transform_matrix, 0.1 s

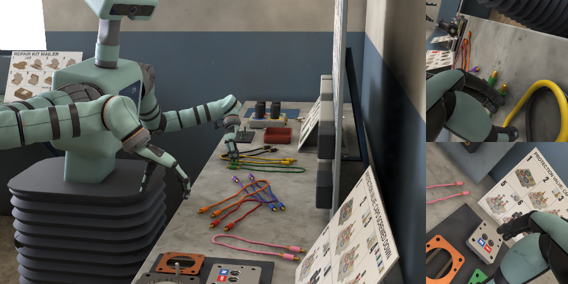R 320 -386 205, 0 0 -100, 100 0 0, 81, tips 13 -10 103, 18 89 104, 3 90 105. L 349 458 20, 34 -9 -94, 7 99 -7, 29, tips 13 -18 104, 18 -60 105, 3 -60 105. Base. Camera 654 -1527 659, -18 94 -28, 98 19 -2
right matrix: -0.001 1.000 -0.003 0.320 1.000 0.001 0.000 -0.386 0.000 -0.003 -1.000 0.205; gripper: 0.081; thumb: 0.013 -0.010 0.103; index: 0.018 0.089 0.104; middle: 0.003 0.090 0.105
left matrix: -0.939 0.071 0.337 0.349 0.042 0.995 -0.093 0.458 -0.342 -0.073 -0.937 0.020; gripper: 0.029; thumb: 0.013 -0.018 0.104; index: 0.018 -0.060 0.105; middle: 0.003 -0.060 0.105
base: 0.000 0.000 0.000

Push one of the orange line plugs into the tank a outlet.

right matrix: -0.001 1.000 -0.001 0.320 1.000 0.001 0.001 -0.386 0.001 -0.001 -1.000 0.205
left matrix: -0.939 0.071 0.338 0.349 0.042 0.995 -0.093 0.458 -0.343 -0.074 -0.937 0.034; thumb: 0.013 -0.017 0.105
